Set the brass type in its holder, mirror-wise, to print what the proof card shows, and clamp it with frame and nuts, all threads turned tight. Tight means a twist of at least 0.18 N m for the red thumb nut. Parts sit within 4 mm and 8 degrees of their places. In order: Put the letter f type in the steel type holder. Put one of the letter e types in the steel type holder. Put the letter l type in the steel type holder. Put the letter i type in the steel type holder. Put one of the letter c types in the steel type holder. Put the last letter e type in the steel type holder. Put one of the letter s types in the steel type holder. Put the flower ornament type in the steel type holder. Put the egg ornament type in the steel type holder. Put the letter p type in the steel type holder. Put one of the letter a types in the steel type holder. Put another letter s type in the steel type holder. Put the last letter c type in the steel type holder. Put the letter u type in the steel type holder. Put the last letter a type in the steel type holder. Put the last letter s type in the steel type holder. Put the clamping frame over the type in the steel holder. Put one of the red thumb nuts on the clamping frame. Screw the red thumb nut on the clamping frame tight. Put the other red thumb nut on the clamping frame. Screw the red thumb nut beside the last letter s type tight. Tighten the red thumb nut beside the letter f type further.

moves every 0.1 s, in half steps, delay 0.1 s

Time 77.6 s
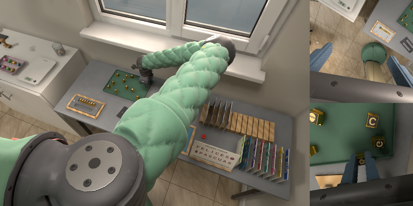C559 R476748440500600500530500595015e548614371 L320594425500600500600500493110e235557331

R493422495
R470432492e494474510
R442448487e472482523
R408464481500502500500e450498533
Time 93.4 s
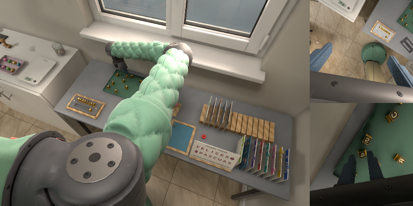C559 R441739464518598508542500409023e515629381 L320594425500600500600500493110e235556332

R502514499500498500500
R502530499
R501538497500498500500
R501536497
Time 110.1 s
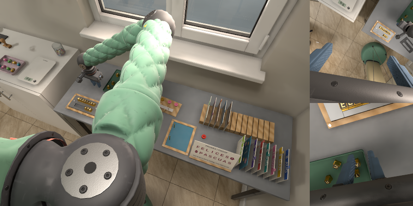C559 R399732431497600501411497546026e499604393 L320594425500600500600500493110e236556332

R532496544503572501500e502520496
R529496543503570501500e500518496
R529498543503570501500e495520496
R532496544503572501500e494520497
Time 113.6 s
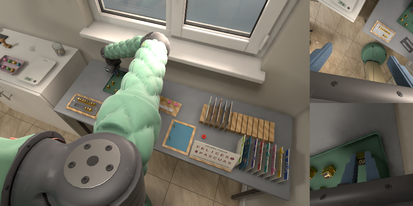C559 R422751467504600506550493586015e494623388 L320594425500600500600500493110e236556332

R500448491
R494428478e513462511
R485422458498498501500e516456512
R471430441498496501500e510462510
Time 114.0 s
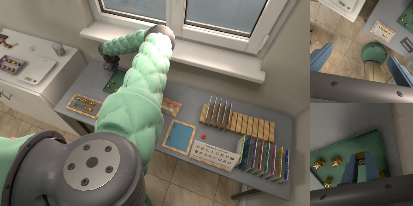C559 R421740464503600506550493586015e499617390 L320594425500600500600500493110e236557332

R456444426498496501500e499474507
R440466410496494500500e484490504
R429476400497494502500e473496506
R422490390497494502500e466506505
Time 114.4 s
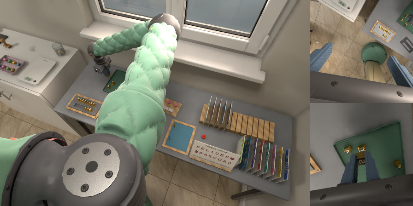C559 R411730448503600505547495588015e503607391 L320594425500600500600500493110e235556332

R422494390497492502500e457512506
R422496392497492502500e455516505
R423496394497494502500e447518505
R424504396497494502500e442526503
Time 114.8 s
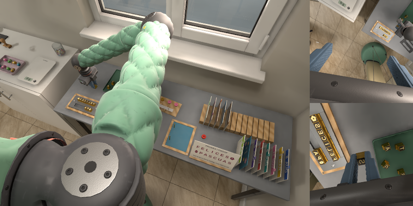C559 R393730425501600503542497591015e497606393 L319594425500600500600500493110e236556332

R424512396497494502500e434532501
R436530412497494502500e438544496
R453542434e447550491
R474546459498498501500e457550490
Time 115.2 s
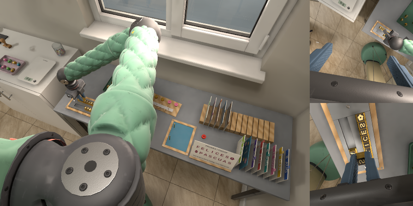C559 R378735405500600500538499592015e486611393 L319594425500600500600500493110e236556332

R488542479e469542490
R498526492
hold
hold
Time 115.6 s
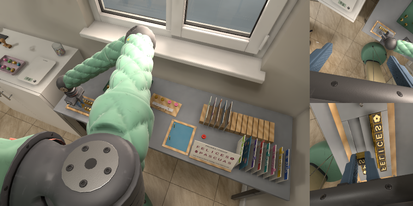C559 R375743401500600500538500593015e481618391 L320594425500600500600500493110e236556332

hold
R499502498
R497510499
R499516498
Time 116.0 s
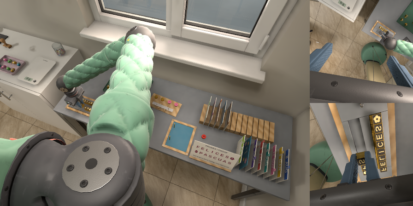C559 R375743401500600500538500593015e481618391 L320594425500600500600500493110e236556332

R502520499
R503520498
R504516495
R507510496
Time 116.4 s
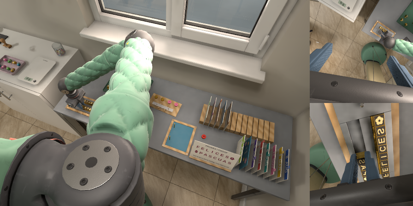C559 R375748401500600500538500593015e480622390 L320594425500600500600500493110e236556332

R507508496
hold
hold
hold
R503498498500500500510
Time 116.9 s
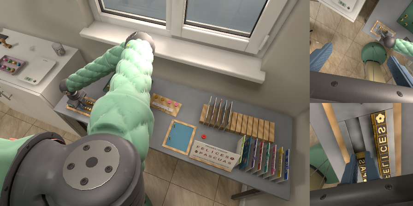C559 R376750401500600500538500593015e480623390 L320594425500600500600500493110e236556332

R503498498500500500508
hold
R501498497
R501484497
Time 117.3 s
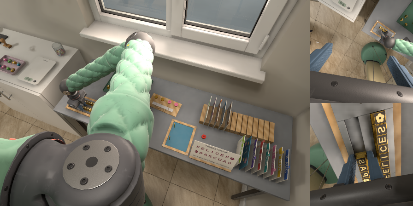C559 R376750401500600500538500593023e481623390 L320594425500600500600500493110e236556332

R501462497e497480506
R504444500500504500500e503468510
R507434501500510500500e512468509
R522440510501518502500e526474506
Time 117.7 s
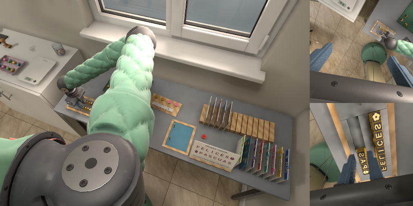C559 R376742401500600500540500592023e482618391 L320594425500600500600500493110e236556332

R549452525501528502500e545480502
R576468540501540502500e569488495
R597480553501554502500e584494489
R610488559502564503500e590500483
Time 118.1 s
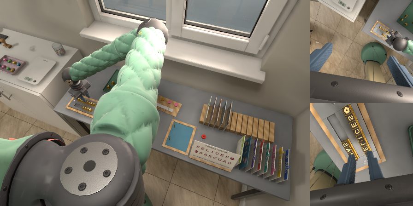C559 R388733408499600501561500579023e493612392 L320594425500600500600500493110e236556332

R607494559504568502500e580508479
R604498558503570501500e572512477
R601498555503570501500e565512477
R600498554504570500500e561510477
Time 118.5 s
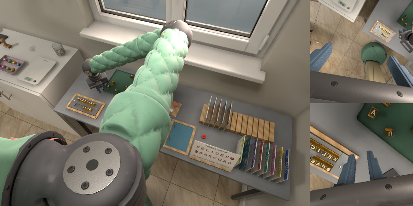C559 R411732422498600503592500539023e514611388 L320594425500600500600500493110e236556332

R602498554504570500500e556510477
R604496558504570500500e552508477
R605496560504570500500e546510476
R611498561504568500500e543512475
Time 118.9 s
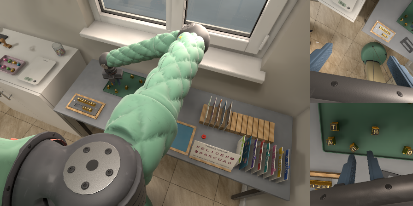C559 R433732434501600506599500487023e528611382 L320594425500600500600500493110e236557332

R610500559504564500500e535510480
R606506557503558498500e523514484
R599514552503550498500e514518488
R573522539503532498500
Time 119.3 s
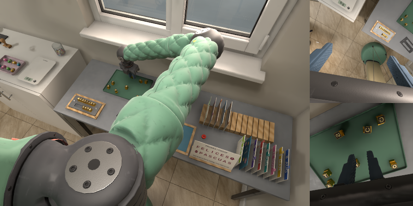C559 R458734448505600507581500441023e540613376 L320594425500600500600500493110e235557332

R549530525502516499500
R525524511500506500500
R508510502
R503500498502500499500
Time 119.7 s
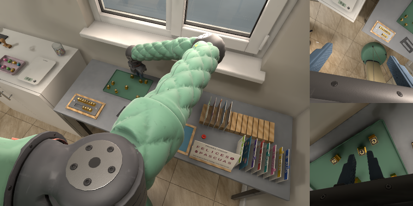C559 R465739452506600507575500434023e540616375 L320594425500600500600500493110e235557331

R500498496
hold
R501506497
R502520496
